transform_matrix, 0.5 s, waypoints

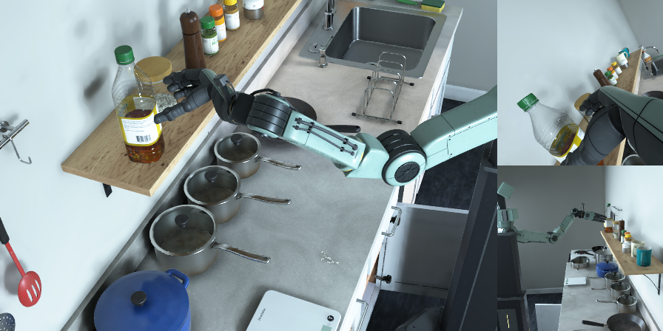R 473 -770 670, 32 -90 -30, -94 -33 1, 104, tips 19 -6 149, 27 118 150, 5 117 150, -16 117 145. Camera 1346 -137 1429, -66 -34 -67, -41 91 -6
matrix: 0.109 -0.943 0.315 0.473 -0.284 -0.334 -0.899 -0.770 0.952 0.009 -0.305 0.670; gripper: 0.104; thumb: 0.019 -0.006 0.149; index: 0.027 0.118 0.150; middle: 0.005 0.117 0.150; ring: -0.016 0.117 0.145

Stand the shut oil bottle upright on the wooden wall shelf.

matrix: 0.109 -0.944 0.312 0.444 -0.283 -0.330 -0.900 -0.689 0.953 0.010 -0.303 0.671; thumb: 0.019 -0.005 0.149; index: 0.027 0.117 0.150; ring: -0.016 0.118 0.145
